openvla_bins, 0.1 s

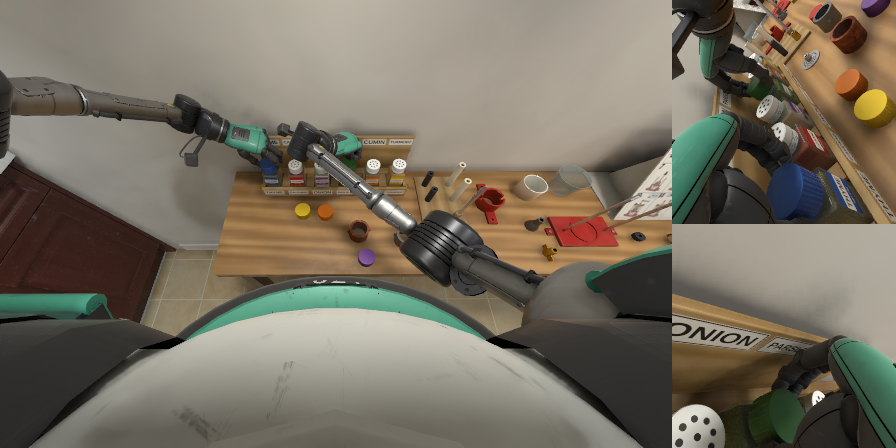R 32 -181 662, 24 39 89, 61 -77 17, 40, tips 14 18 124, 24 71 125, 7 74 126, -10 43 56, -22 42 51. L -198 -178 660, 20 27 94, -98 -1 21, 40, tips 14 -17 124, 23 -72 125, 6 -72 126, -10 -43 55, -22 -42 50. Base. Head 0 63. Camera 1433, 0 -44 -90

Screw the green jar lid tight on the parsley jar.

128 128 128 128 128 128 66 128 128 128 128 128 128 128 128 128 128 128 128 128 128 128 128 128 129 127 128 129 67 128 128 128 128 128 128 128 128 128 128 128 128 128 128 128 128 128 128 128 128
